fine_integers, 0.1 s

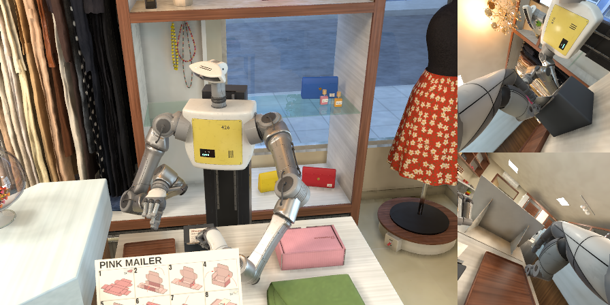R 576 -158 153, 64 0 -77, 77 0 64, 18, tips 15 27 134, 17 74 135, 7 47 80, -11 44 71. L 566 8 91, -44 -71 -55, 50 31 -81, 0, tips 18 -44 133, 22 -56 136, 7 -48 68, -11 -46 60. Base. Camera 1857 338 1118, -88 -15 -45, -15 99 -3
57555,-15807,15336,18148,18148,6577,1763,1464,2679,13424,1659,7432,13502,664,4692,8025,-1059,4389,7140,56551,750,9050,-10523,-24294,14167,0,1764,-4449,13303,2162,-5606,13571,711,-4828,6809,-1068,-4619,6006,0,0,0

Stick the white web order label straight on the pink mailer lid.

57547,-15789,15357,18141,18147,6569,1794,1412,2633,13381,1639,7462,13504,654,4692,8078,-1058,4404,7151,56407,867,10362,-10344,-24131,14271,0,1955,-5700,12818,2078,-3876,12789,711,-4830,6800,-1064,-4538,6070,2,5,-1
